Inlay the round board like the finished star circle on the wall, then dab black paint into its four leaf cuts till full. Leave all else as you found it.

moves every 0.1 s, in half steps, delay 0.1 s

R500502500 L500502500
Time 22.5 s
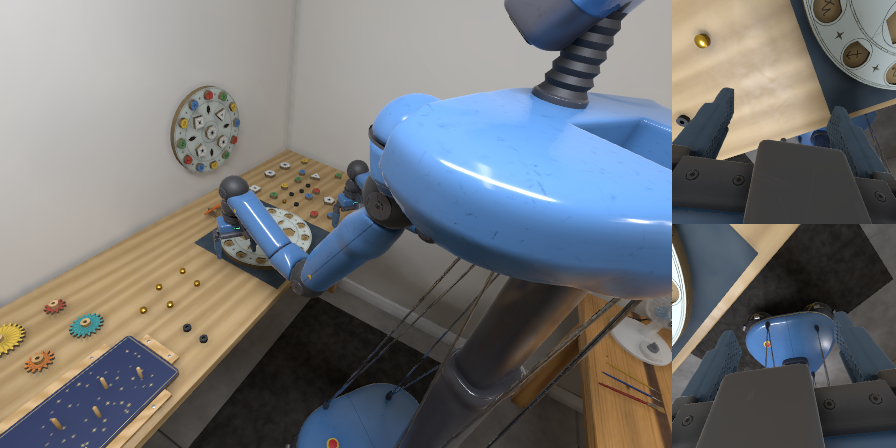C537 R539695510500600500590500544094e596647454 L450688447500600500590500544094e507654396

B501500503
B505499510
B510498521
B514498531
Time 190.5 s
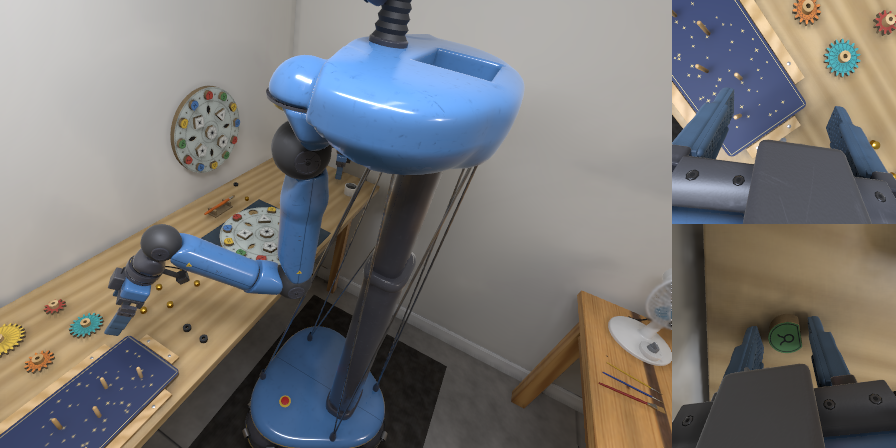C537 R536716636500600500491500400046e541636560 L399674373450585484470500595094e496662402

hold
hold
hold
hold
R500490500
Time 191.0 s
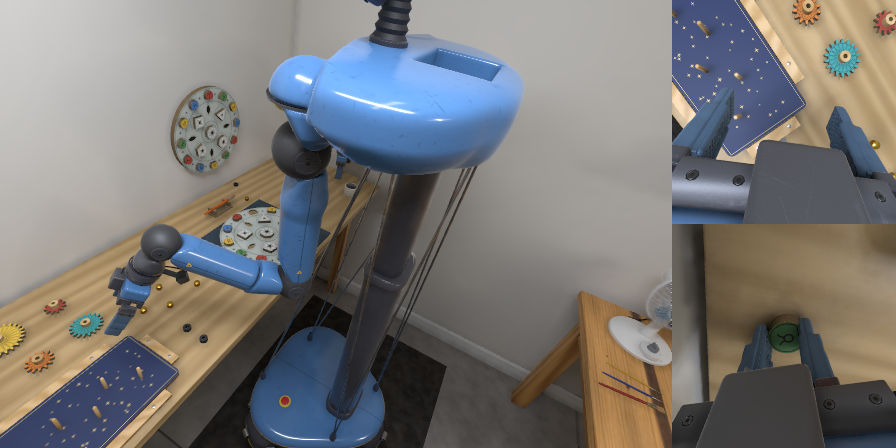C537 R536716637500600500491500400029e541636560 L399674373450585484470500595094e496662402

R496478498
R488464486500498500500
R478458472500494500500
R461460453500492500500
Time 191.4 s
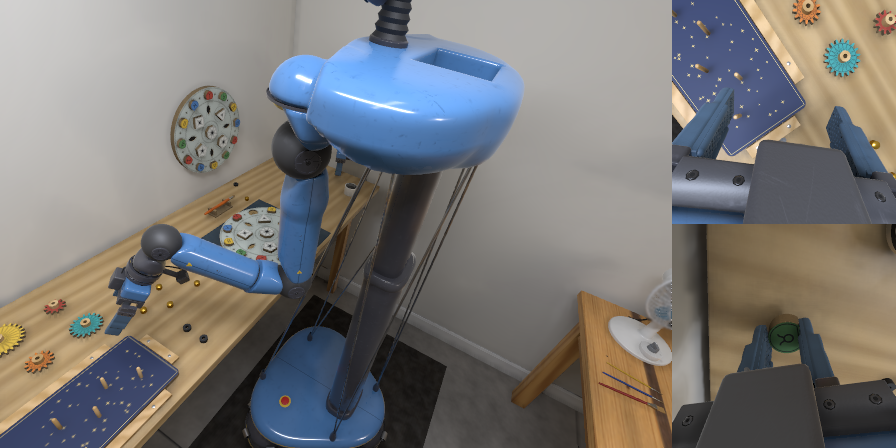C537 R535711635500600500492500400029e540639557 L399674373450585484470500595094e496662402

R441470435500488500500
R427486417498486500500
R418498407498484500500
R414504403498482500500
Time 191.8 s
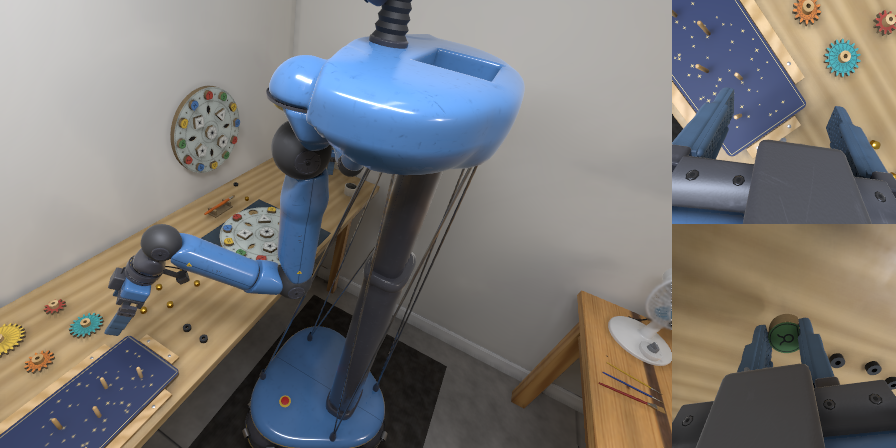C537 R521704620500600500502500400029e536649543 L399674373450585484470500595094e496662402

R414504401498482500500
R414504401498482500500
R414504401500482500500
R414502401500482502500
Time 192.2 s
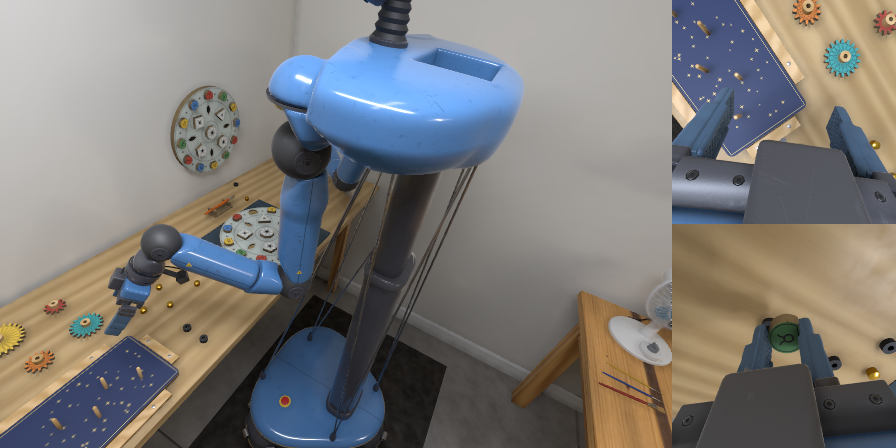C537 R502704598501600500515500401029e532656527 L399674373450585484470500595094e496662402

R414502401498482502500
R414504401498482500500
R414504403498484500500
R414504403498484502500
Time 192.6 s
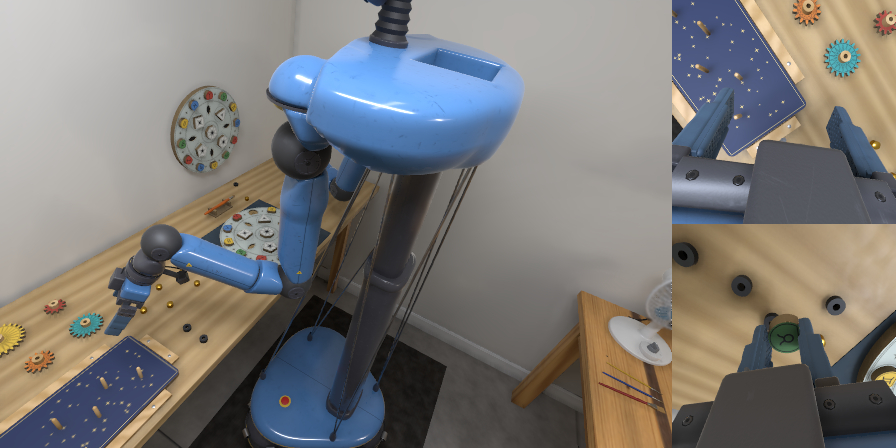C537 R483704577501600500529500404029e531659515 L399674373450585484470500595094e496662402

R414504401498482502500
R412504400500482500500
R414508403500482500500
R416510407498484502500
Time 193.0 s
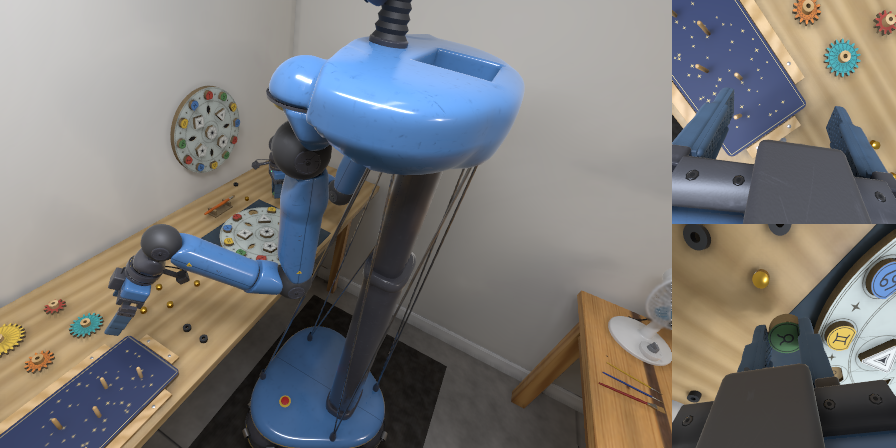C537 R466704558501600500539500408029e528660509 L399674373450585484470500595094e496662402

R421512413498484502500
R437514429498486502500
R455514447498490500500
R471510469
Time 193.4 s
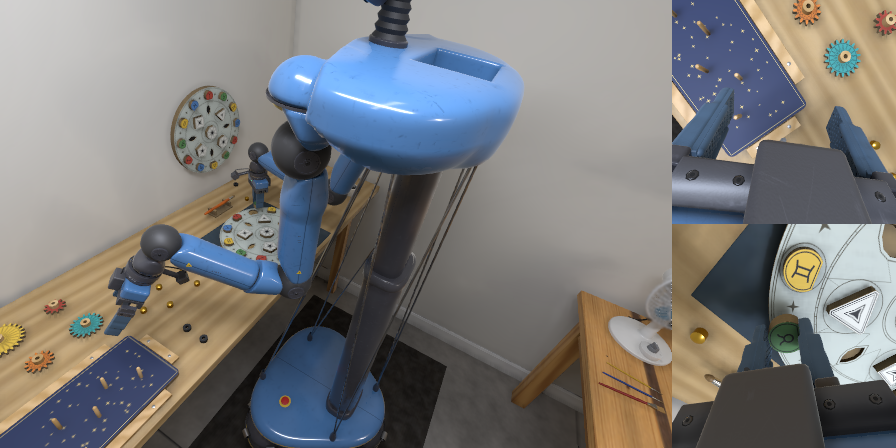C537 R449707538500600500551500414029e522659506 L399674373450585484470500595094e496662402

R486508486500498502500
hold
R500502498
hold
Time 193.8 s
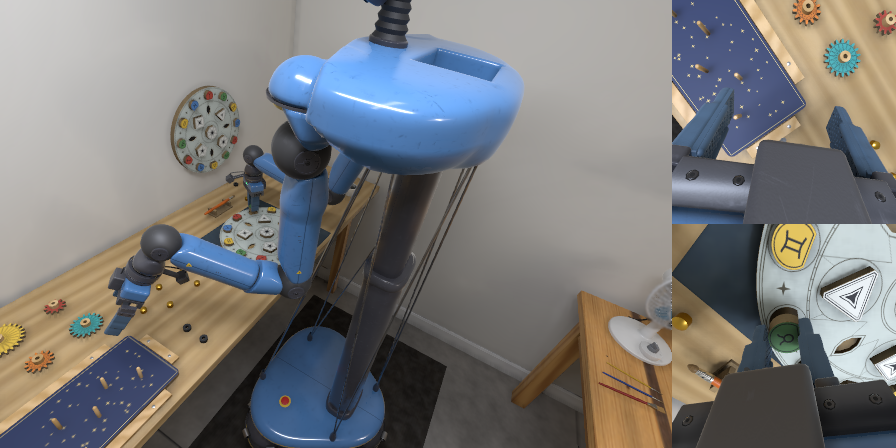C537 R446708535500600500552500415029e520659506 L399674373450585484470500595094e496662402

R500502500
hold
R498508500
R498512500
R500514500
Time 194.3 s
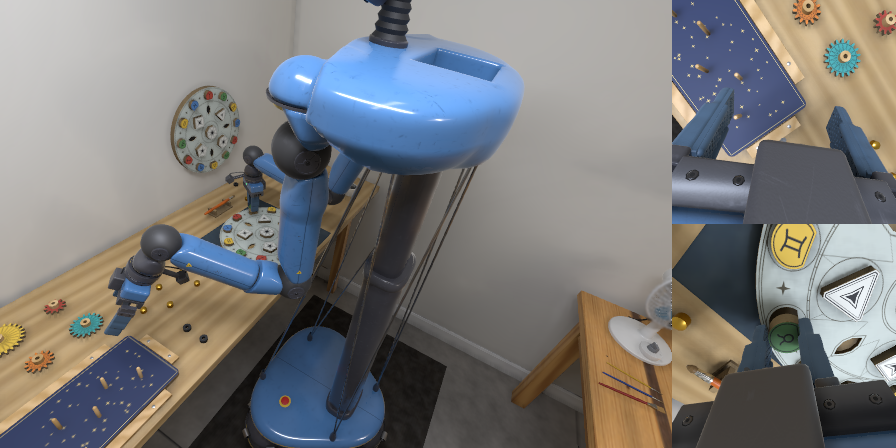C537 R446708535500600500552500415029e520659506 L399674373450585484470500595094e496662402

R502516500
R502516500
R500514500
R500510500
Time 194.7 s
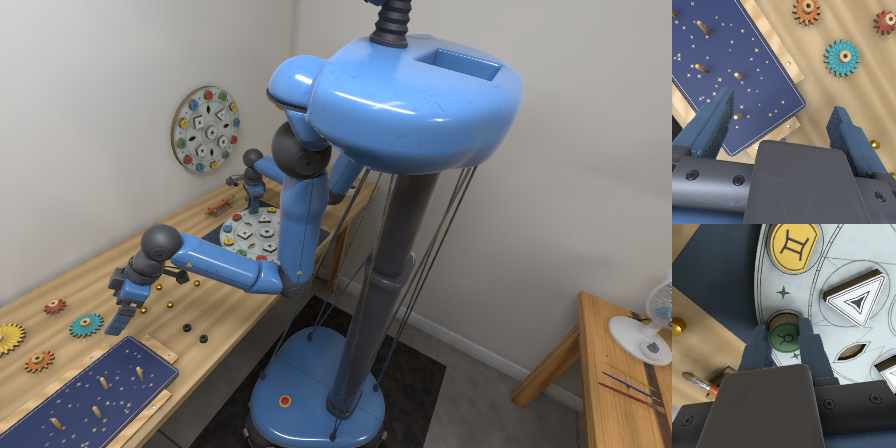C537 R446711535500600500552500415029e520659506 L399674373450585484470500595094e496662402

R500508500
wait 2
R500502500
hold
R500502500500500498510
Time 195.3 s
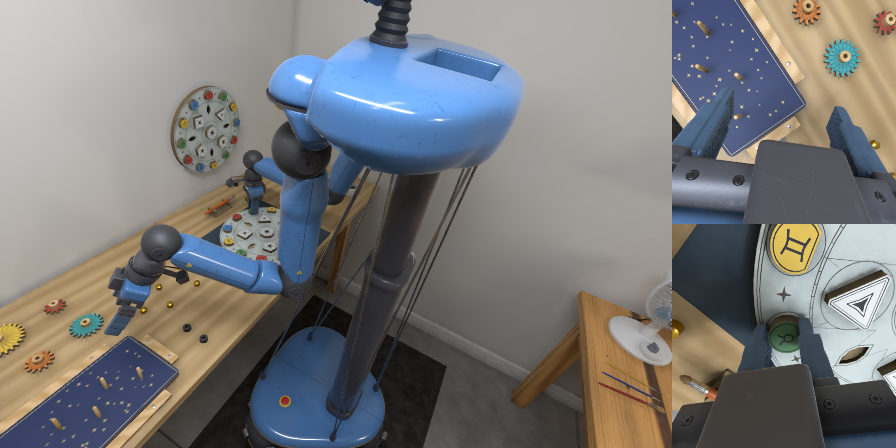C537 R446712535500600500552500415029e520659506 L399674373450585484470500595094e496662402

hold
R500502500500500500500
hold
hold
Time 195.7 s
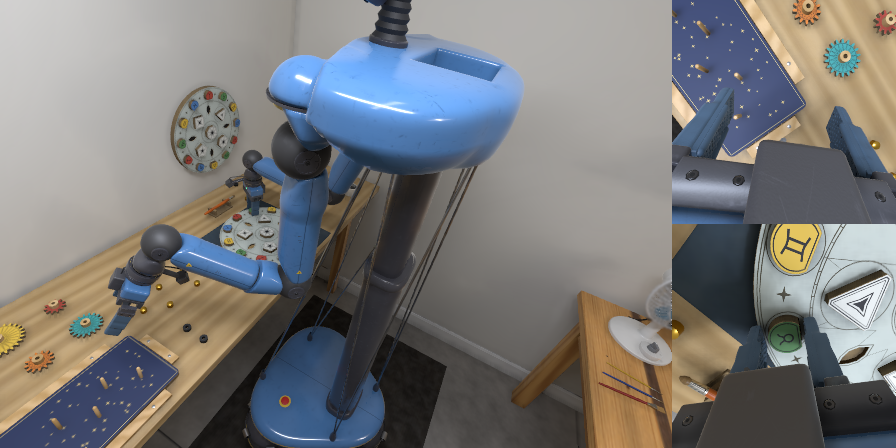C537 R446713535500600500552500415039e520659506 L399674373450585484470500595094e496662402

hold
R500500500
R500492500
R500482500500498500500
R498476500500492500500
R494476500502482500500
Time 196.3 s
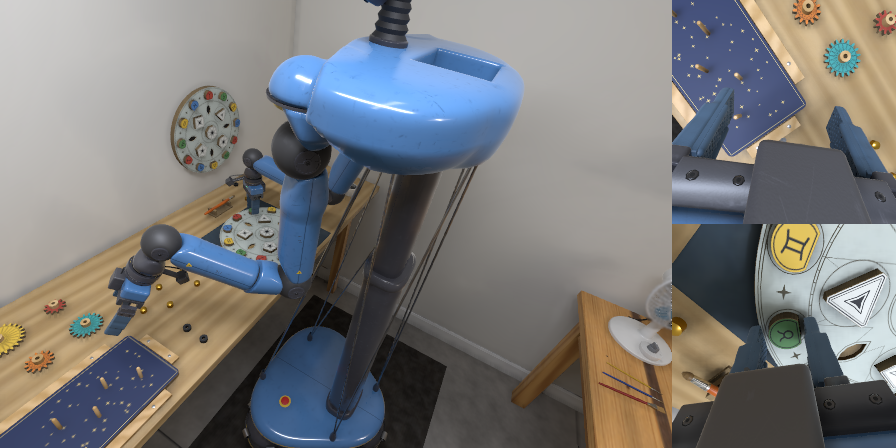C537 R446710535500600500552500415039e520659506 L399674373450585484470500595094e496662402

R488484502502464498500
R482494502502448498497
R478500504502434498500
R476504504502424496500
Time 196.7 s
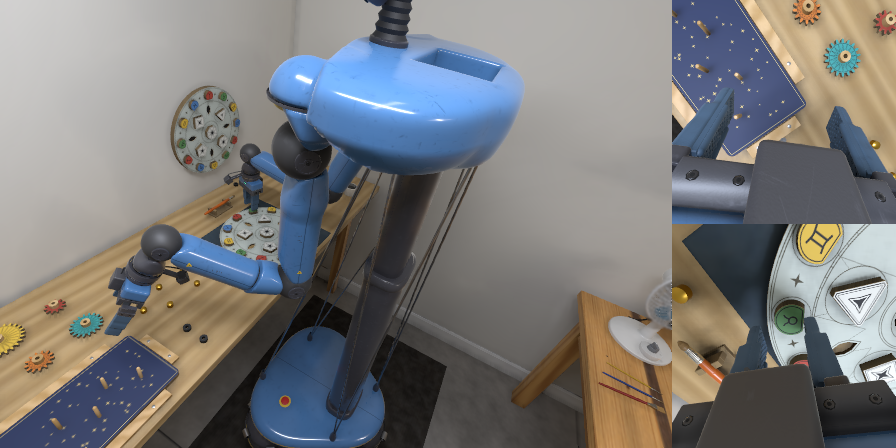C537 R443706535501600501572500431039e517658507 L399674373450585484470500595094e496662402

R474502504502418496500
R474502504502416496500
R474502504502414494500
R474502504502414494500
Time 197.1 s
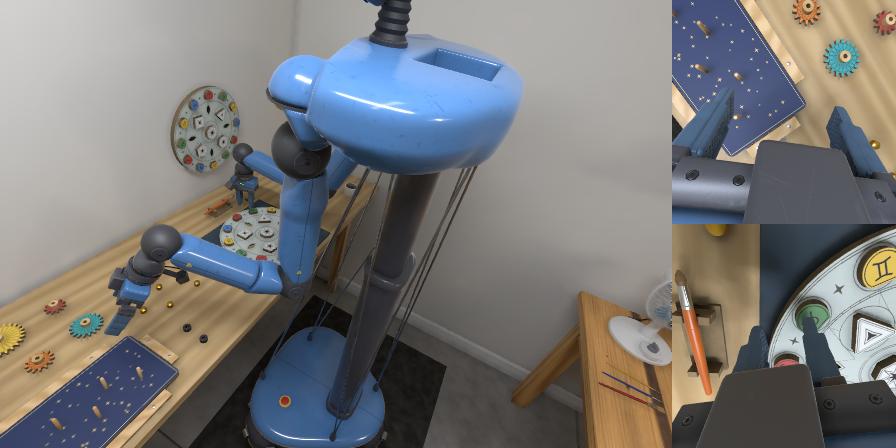C537 R438706536502600504599498485036e511656508 L399674373450585484470500595094e496662402

R472500506502416494500
R474502506500416492500
R474502504500414492500
R472502504500414492500
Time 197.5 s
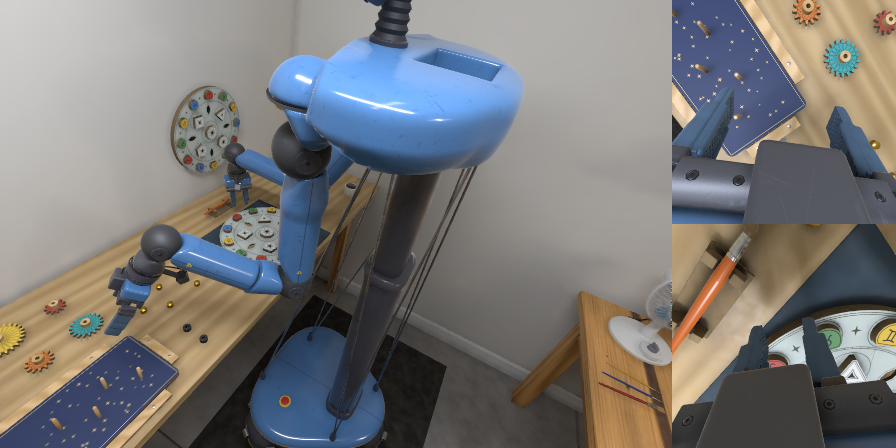C537 R432706537505600507588493548036e505653509 L399674373450585484470500595094e496662402

R474502504500416490500
R474500504500416490500
R474500504498416490500
R474502504498416488500
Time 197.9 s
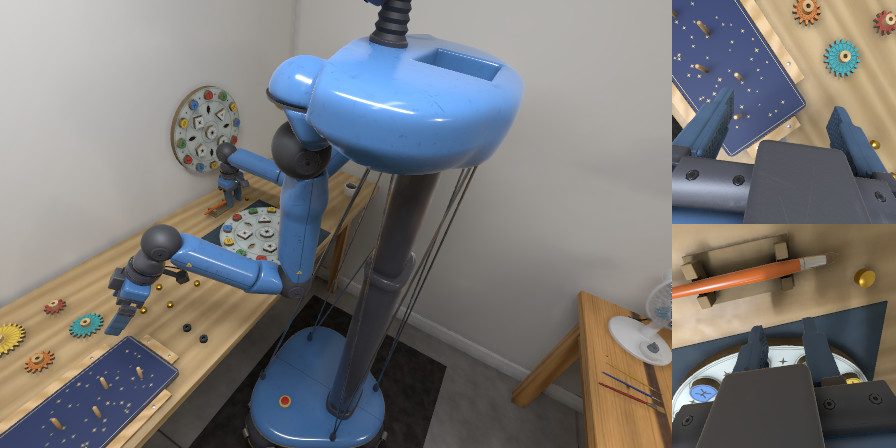C537 R426706538506599510540488591036e499649509 L399674373450585484470500595094e496662402

R472502504498416488500
R472502504498416488500
R474502504498416488500
R474502504498416486500
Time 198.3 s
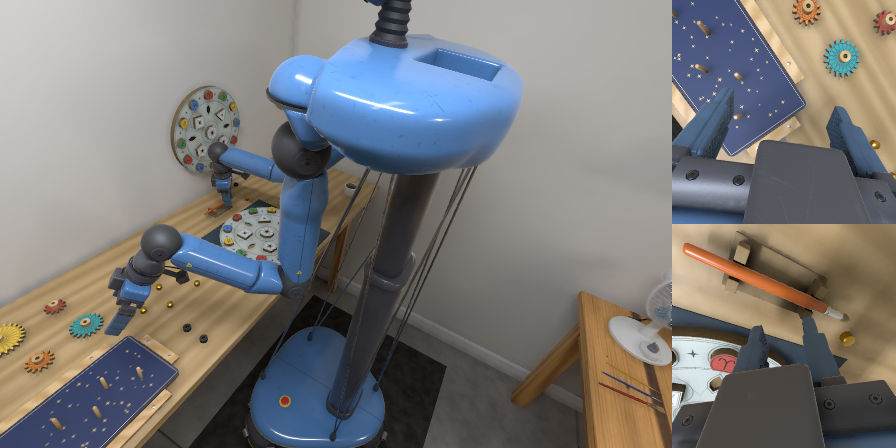C537 R421706539508599513485489598036e492645510 L399674373450585484470500595094e496662402

R476504504496420486500
R478504504496428488500
R482504504498442490500
R486504504498458492500
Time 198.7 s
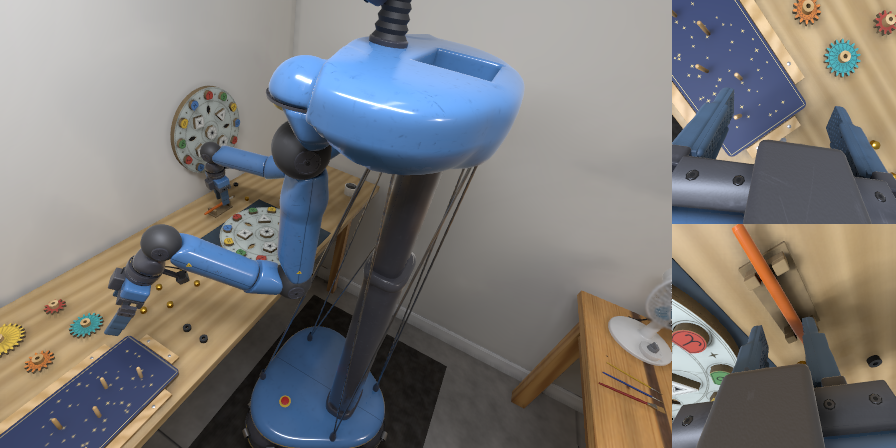C537 R415707540509598516425496566036e486640511 L399674373450585484470500595094e496662402

R492504502498474494500
R496502500500488498500
hold
hold
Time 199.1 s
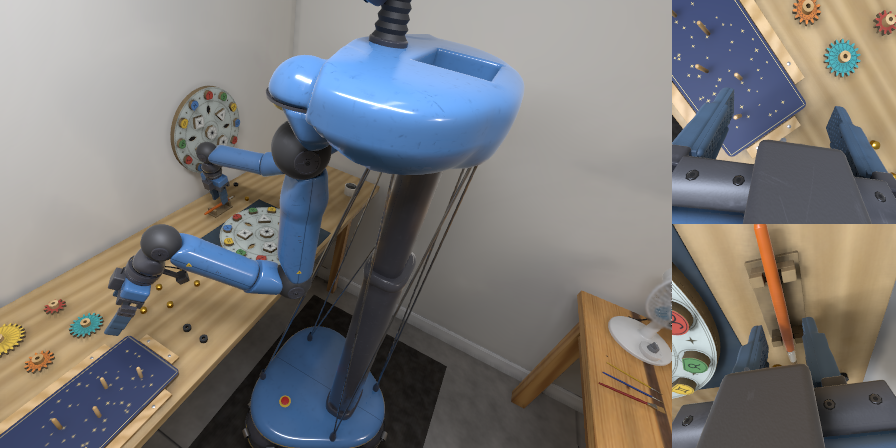C537 R412707540510598517412500548036e483637511 L399674373450585484470500595094e496662402

hold
R500510500
R500520500
R500528498
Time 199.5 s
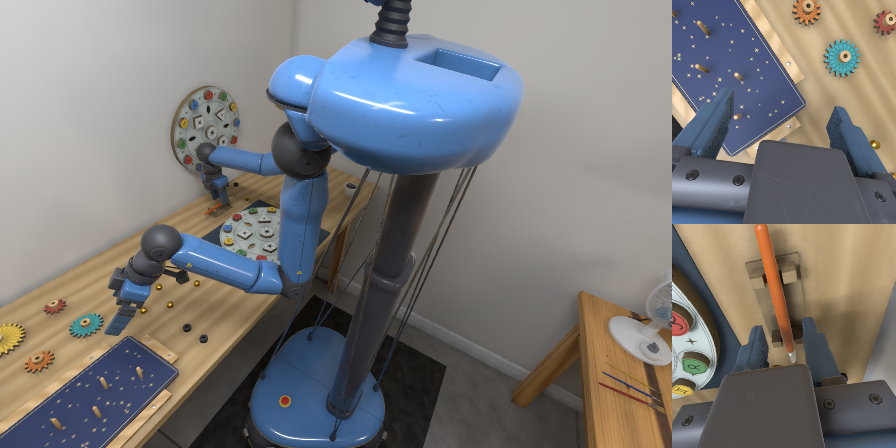C537 R412708540510598517412500548036e483637511 L399674373450585484470500595094e496662402

R500530498
R498524500
R498516500
hold
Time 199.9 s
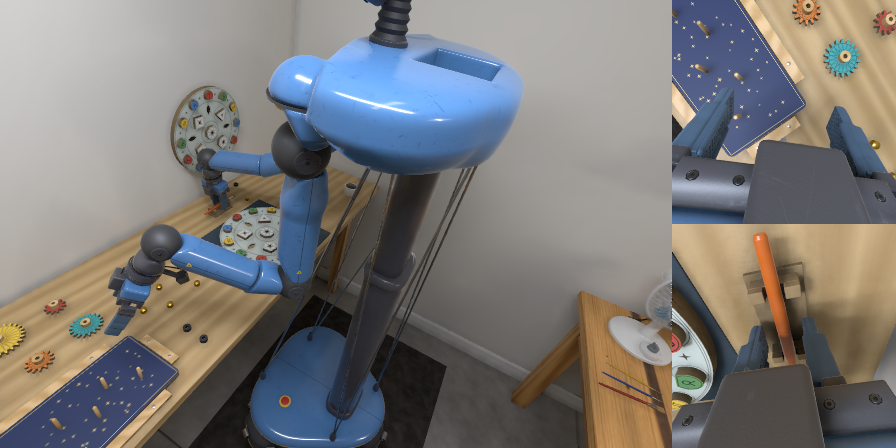C537 R412713540510598517412500548036e482636511 L399674373450585484470500595094e496662402

R502504500
R502504500500500500464
hold
hold
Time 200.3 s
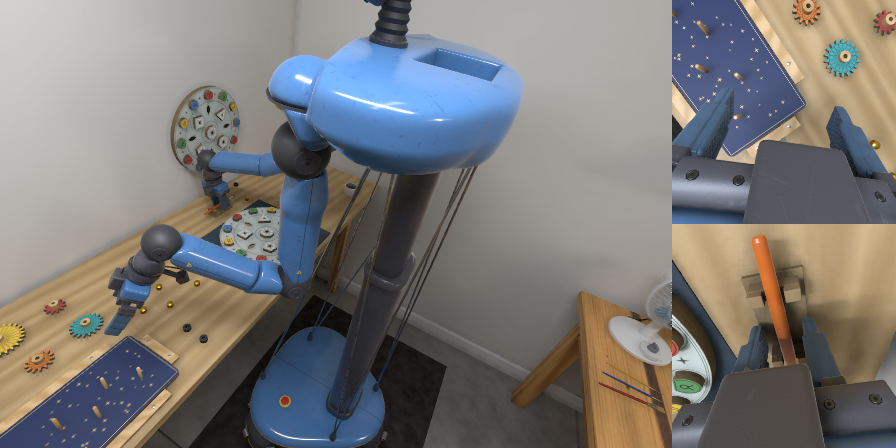C537 R412714540510598517412500548036e481635512 L399674373450585484470500595094e496662402

hold
hold
hold
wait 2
R500488500
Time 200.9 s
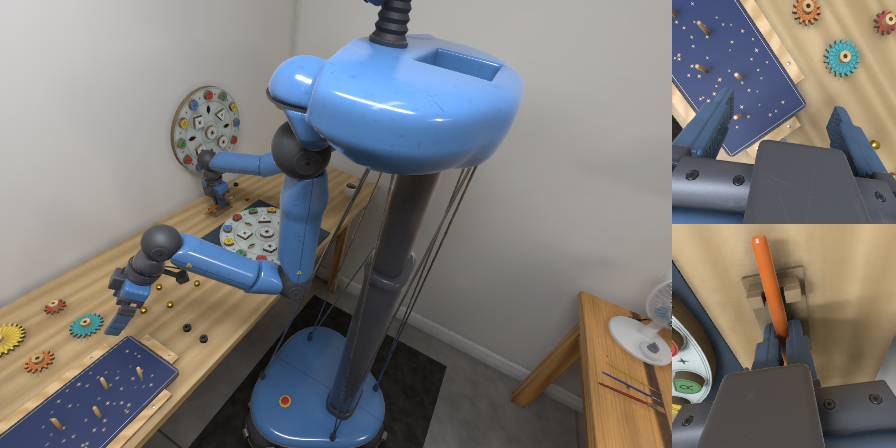C537 R412714540510598517412500548011e481635512 L399674373450585484470500595094e496662402

R500472502
R506454504500502502500
R518438510502506506500
R538432519502510510500
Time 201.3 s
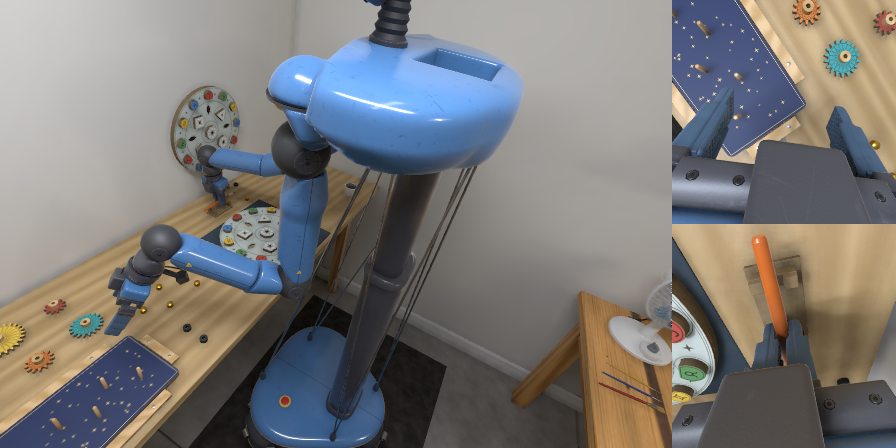C537 R413710540509598517413500548011e484638511 L399674373450585484470500595094e496662402

R556432527502514514500
R573438537502520520500
R587446545504526524500
R599458552502530528500
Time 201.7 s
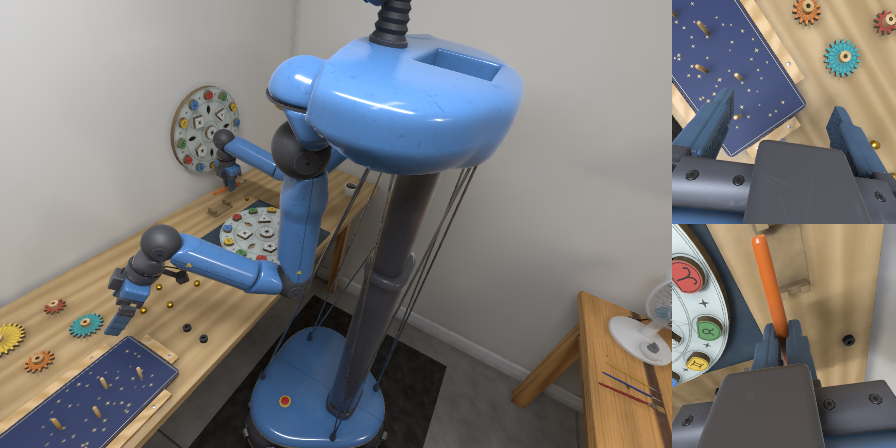C537 R422695545501598518417491556011e499649511 L399674373450585484470500595094e496662402

R607474556499530532500
R613488558499532532500
R615498560497532534500
R615502560495532534500
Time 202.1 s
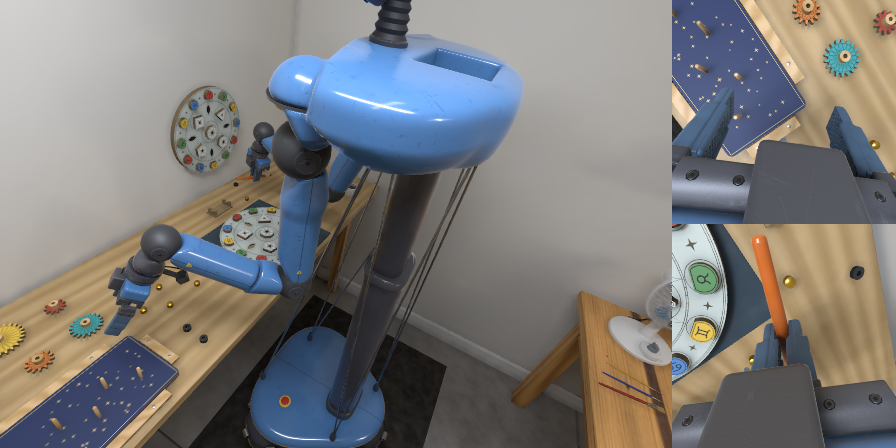C537 R447686558481596521439472574011e523659508 L399674373450585484470500595094e496662402

R615500558493532534500
R613500558493530534500
R613500558491530534500
R613500558489530534500
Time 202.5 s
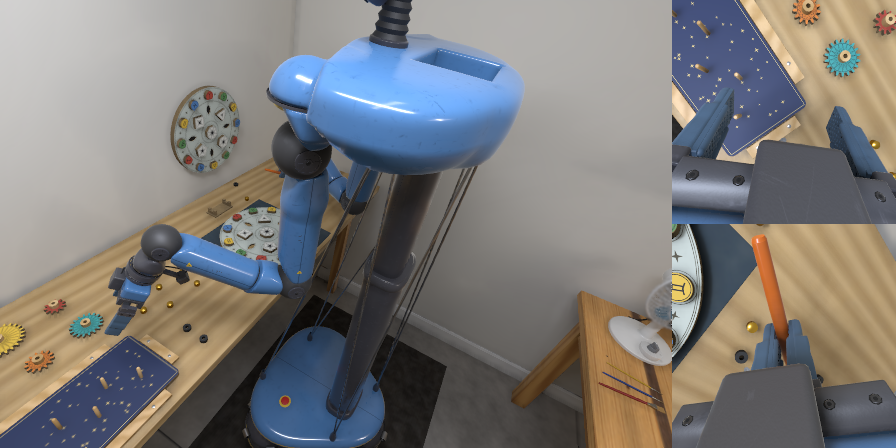C537 R472686570461589523467463587011e542662499 L399674373450585484470500595094e496662402

R613500560487528534500
R613500560485526534500
R613500560485526534500
R615500560483524536500
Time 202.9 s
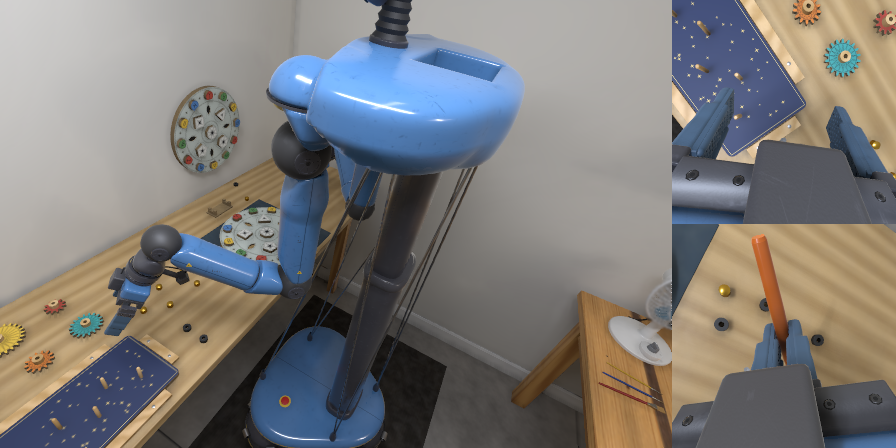C537 R494685581445580525493466594011e545662493 L399674373450585484470500595094e496662402

R615502558481522536500
R613502558479522534500
R609502556479520532500
R597504550482516528500
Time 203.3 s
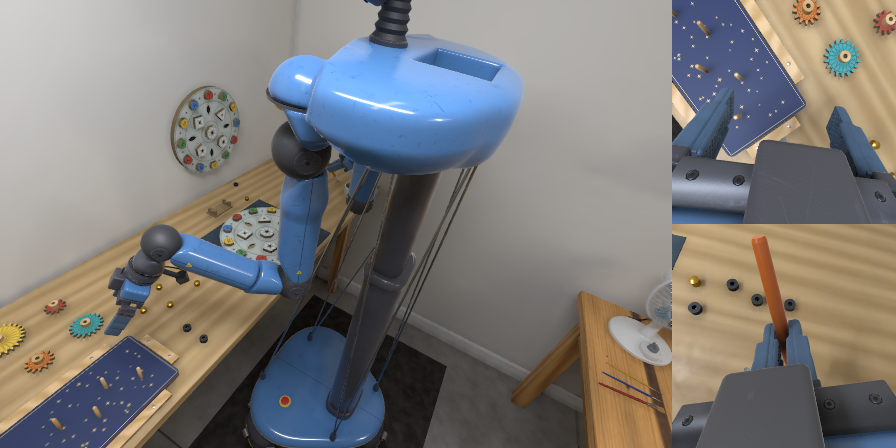C537 R522684596428564527520482596011e546662503 L399674373450585484470500595094e496662402

R577506539484512524500
R552506527488508516500
R528504514494504508500
R510504506498502502500
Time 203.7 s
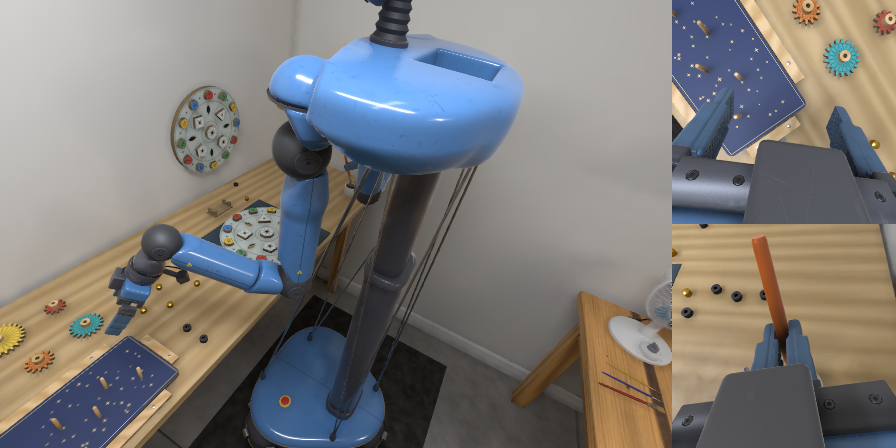C537 R540685604420553527531499595011e554660516 L400674373450585484470500595094e496662402

hold
hold
hold
hold
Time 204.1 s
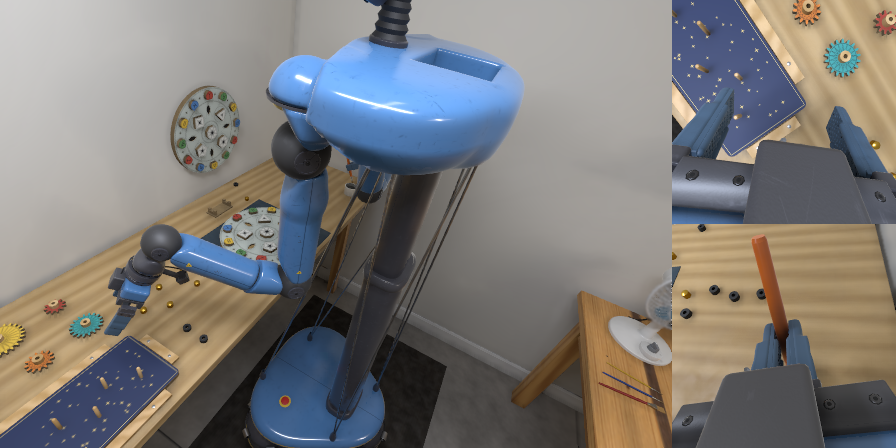C537 R541685605419552527532500595011e554659517 L399674373450585484470500595094e496662402

R502514500
R500528500
R500540500
R500546498
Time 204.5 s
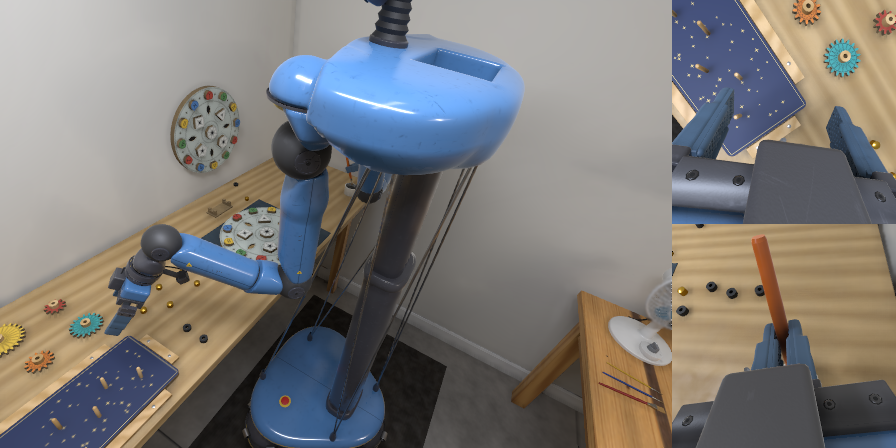C537 R541689605419552527532500595011e554660517 L399674373450585484470500595094e496662402

R500538500
R500526500
hold
hold
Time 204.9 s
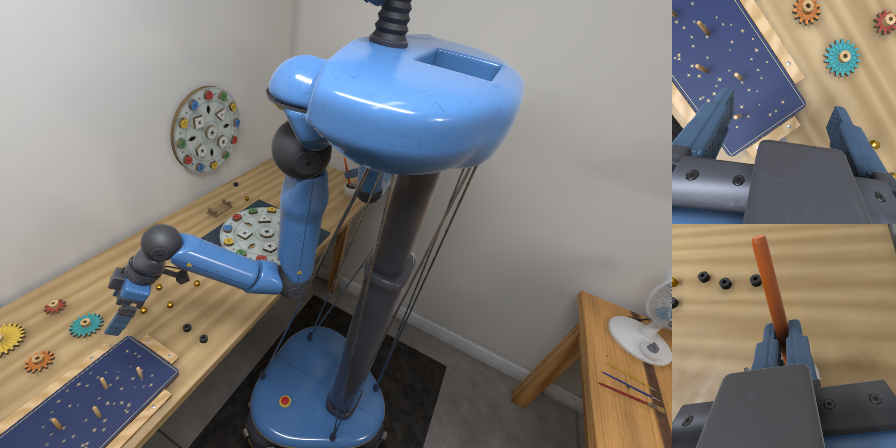C537 R541695605419552527532500595011e554659517 L399674373450585484470500595094e496662402

R500502500
R500502500
R500490500
R500478500
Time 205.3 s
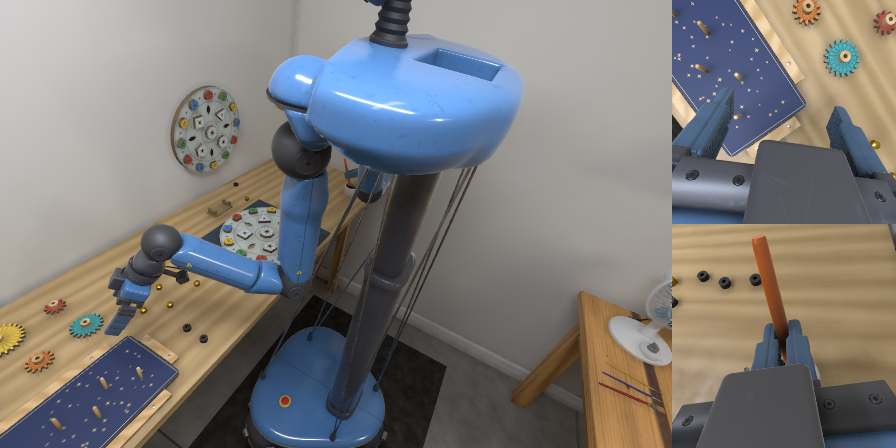C537 R541695605419552527532500595011e554659517 L399674373450585484470500595094e496662402

R498464498
R492454496
R474458492
R450466487500498502500
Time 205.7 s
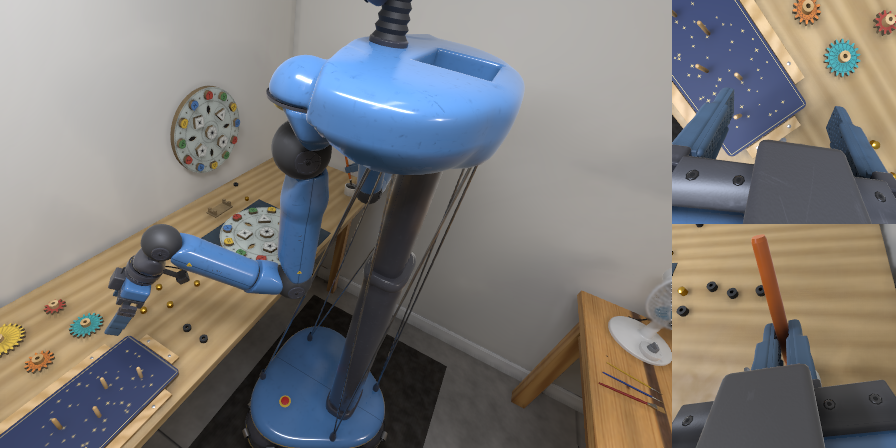C537 R540687604420553528532500595011e554660516 L399674373450585484470500595094e496662402

R416480479
R388494470500496500500
R369502460500496500500
R359502454500496502500
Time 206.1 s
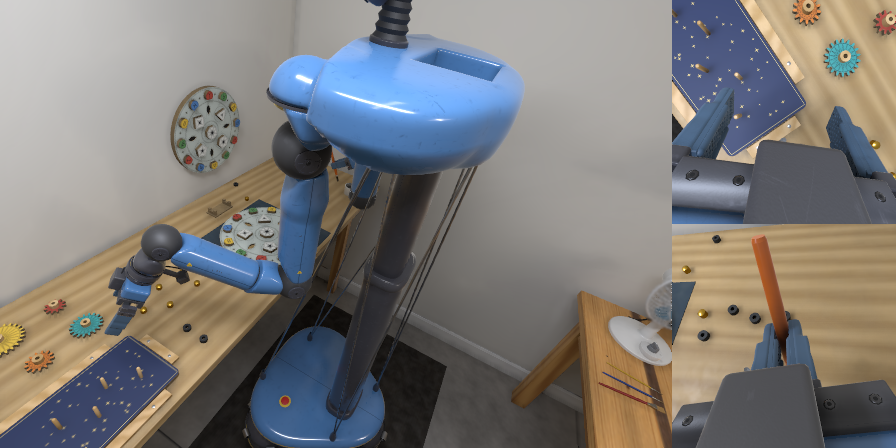C537 R520683599419553526530500595011e548662509 L399674373450585484470500595094e496662402

R359502450500496502500
R365502448500496500500
R373502444500496500500
R381502442500494502500
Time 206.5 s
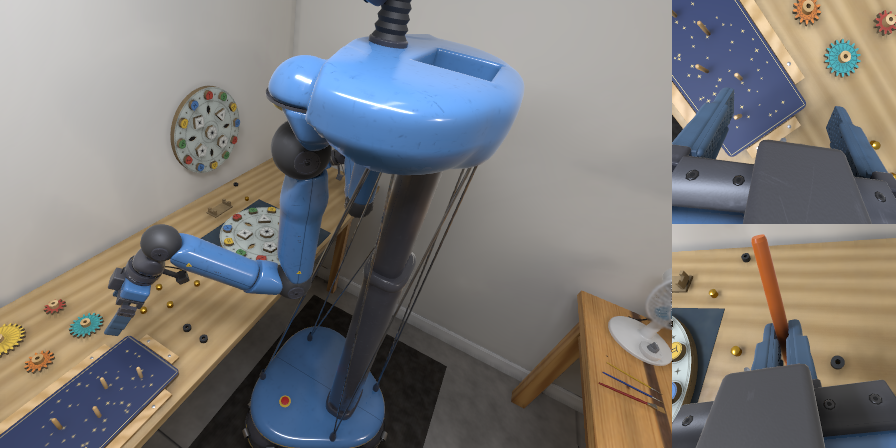C537 R489683588419553523527500596011e544662497 L399674373450585484470500595094e496662402

R387502436
R395502430500496500500
R407502426502496500500
R417502423500494502500
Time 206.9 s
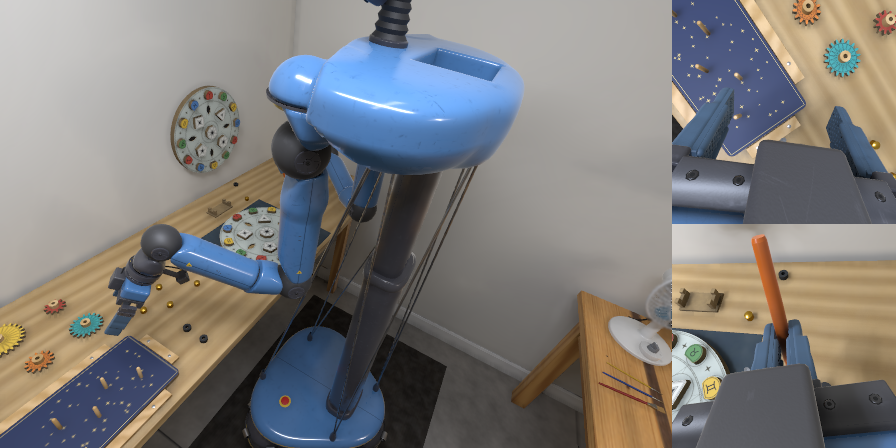C537 R465683574418553520524500597011e547662491 L399674373450585484470500595094e496662402

R425502417500494502500
R434502411500496500500
R442502407500496500500
R450504403500494502500
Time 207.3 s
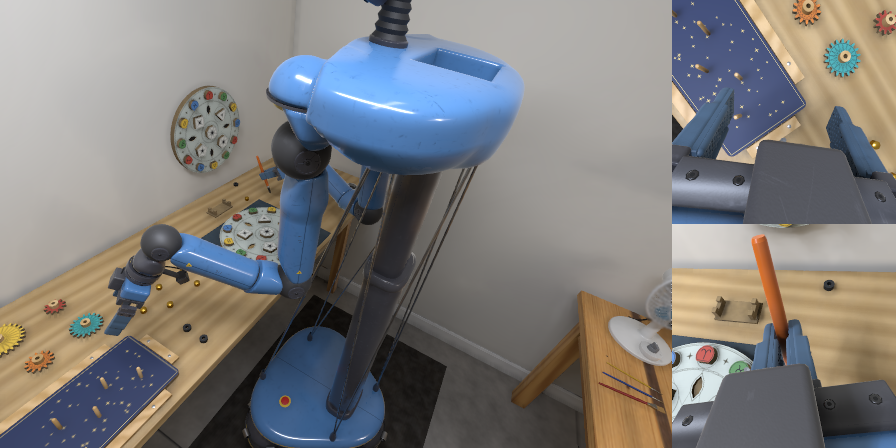C537 R451683558417553518522500598011e552662487 L399674373450585484470500595094e496662402

R458506397500494502500
R464512395500496500500
R470520397500496500500
R476524406500494500500
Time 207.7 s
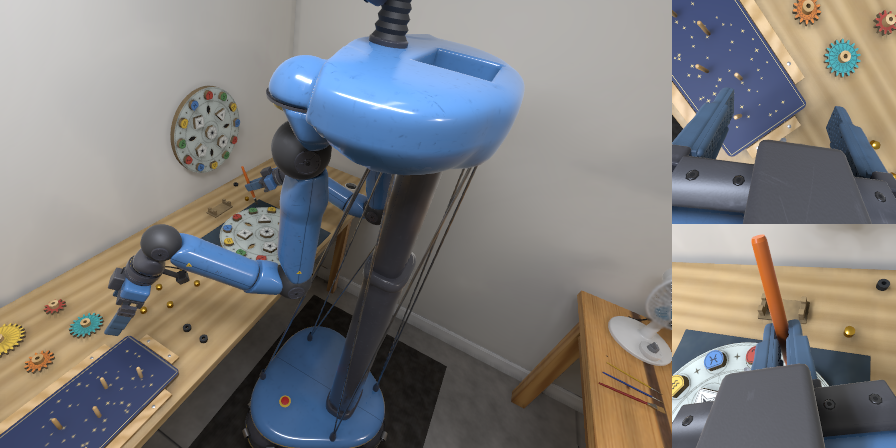C537 R440684533416552516518500598011e560661488 L399674373450585484470500595094e496662402

R481526422
R487526442
R491520466500498500500
R496514484
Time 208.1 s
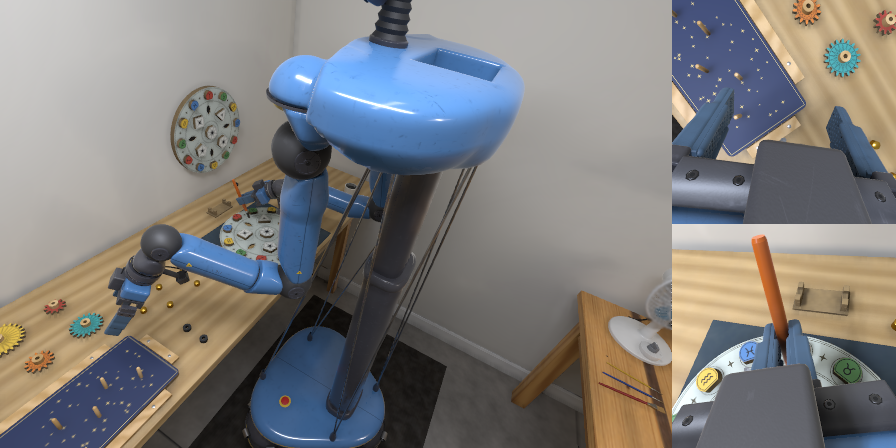C537 R436689517416552514516500599011e563660492 L399674373450585484470500595094e496662402

R498508494
hold
hold
hold
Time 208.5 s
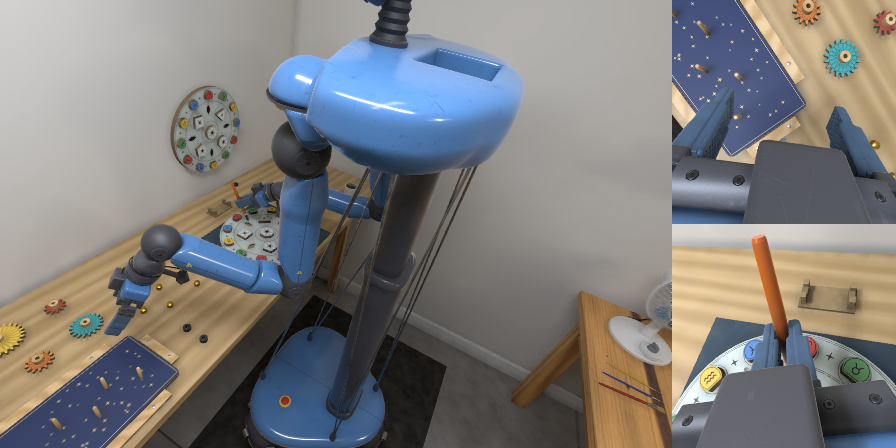C537 R436690516416552513515500599011e563660492 L399674373450585484470500595094e496662402

R502514500
R502524500
R500526500
R500520500
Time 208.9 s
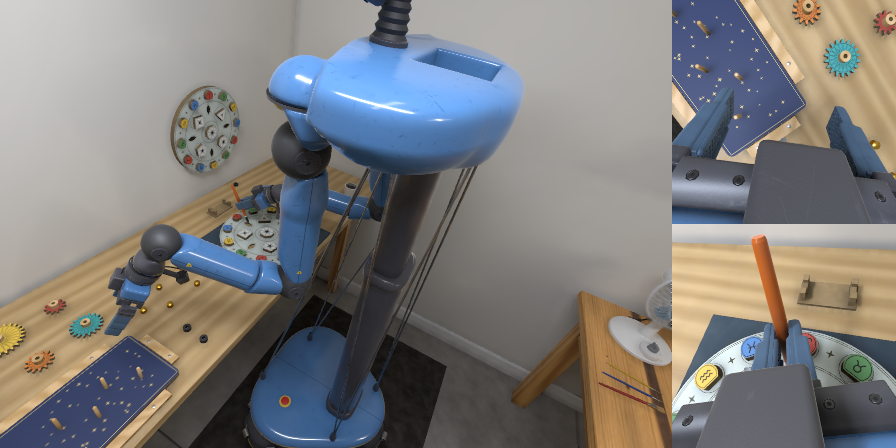C537 R436693516416552513515500599011e564660492 L399674373450585484470500595094e496662402

R500512500
hold
hold
hold
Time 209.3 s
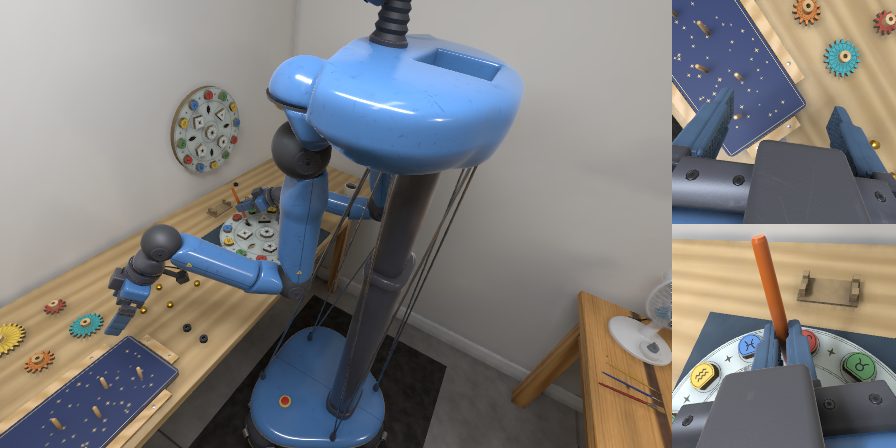C537 R436695516416552513515500599011e563660492 L399674373450585484470500595094e496662402

hold
hold
hold
hold
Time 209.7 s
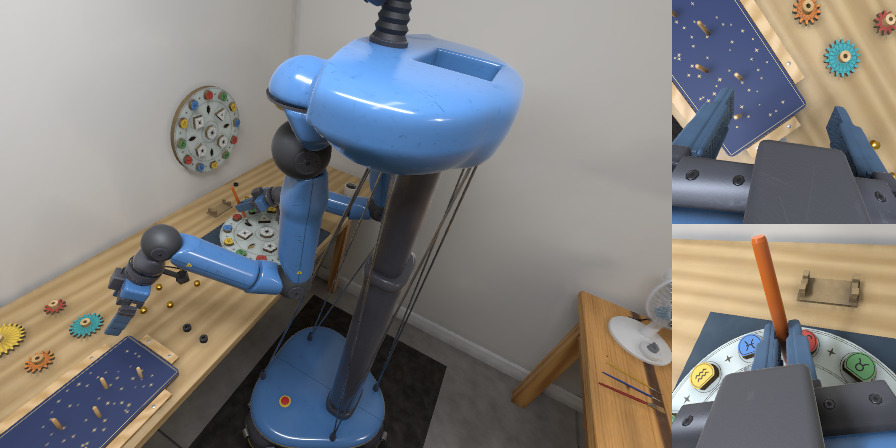C537 R436695516416552513515500599011e563660492 L399674373450585484470500595094e496662402

hold
R500500500
R502490500
R502478502
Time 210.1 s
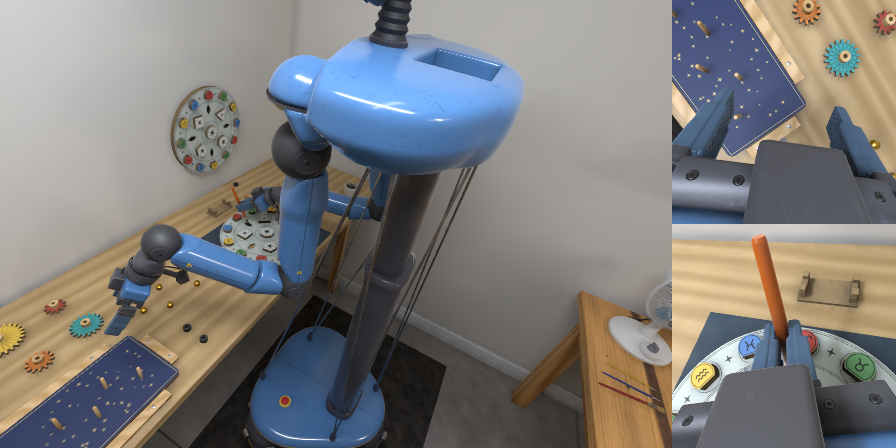C537 R436694516416552513515500599011e563660492 L399674373450585484470500595094e496662402

R504464514
R506456528
R511460550498502500500
R517470572
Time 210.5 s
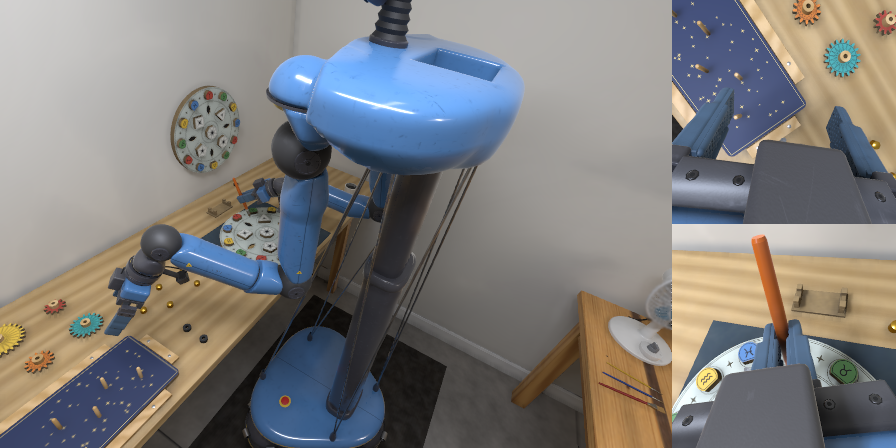C537 R437686520416553513515500599011e563660491 L399674373450585484470500595094e496662402

R522484592500504500500
R528496602502506500500
R536502605502506500500
R542504605500506500500
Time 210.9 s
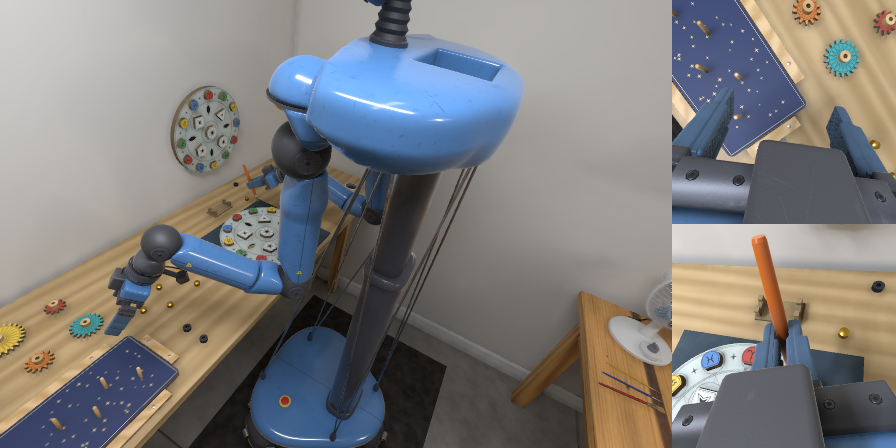C537 R443683541416552515518500598011e558661487 L399674373450585484470500595094e496662402

R548504601
R556504597500504500500
R566504591500506500500
R575504585500506498500
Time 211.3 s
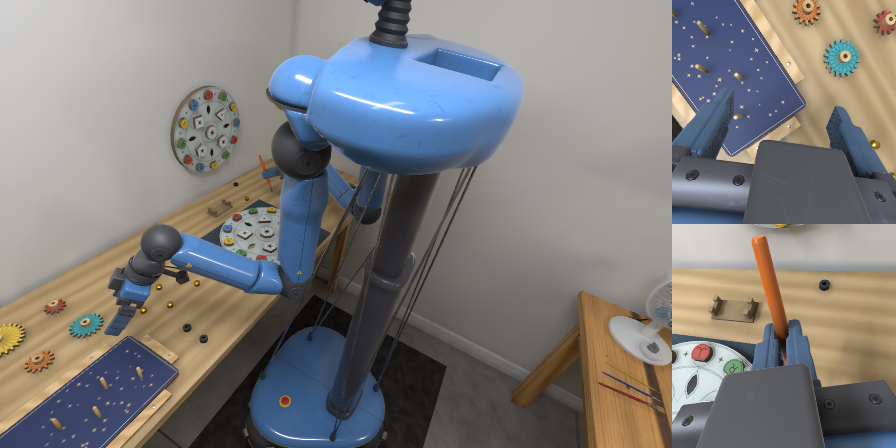C537 R452683560416552517521501598011e551662488 L399674373450585484470500595094e496662402

R583504581502506498500
R593504576500506498500
R603504570500506500500
R613504566
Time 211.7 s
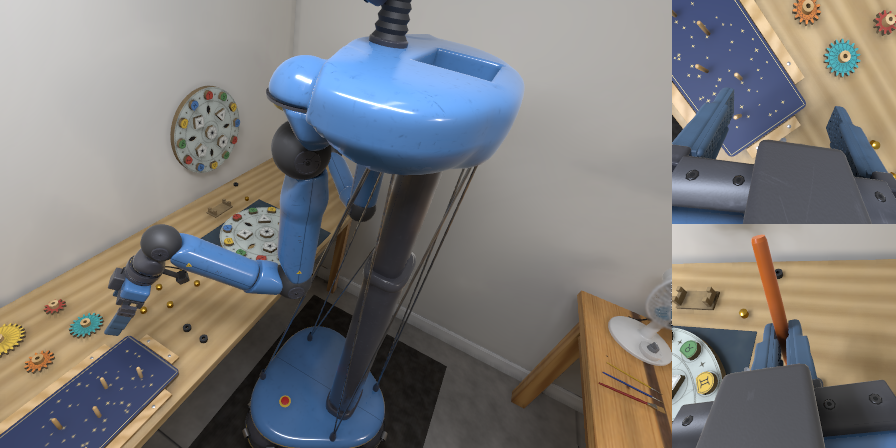C537 R474683580417552521525500597011e546662491 L399674373450585484470500595094e496662402

R621504562500504498500
R629504558500506498500
R637506552500506498500
R643508548498504498500
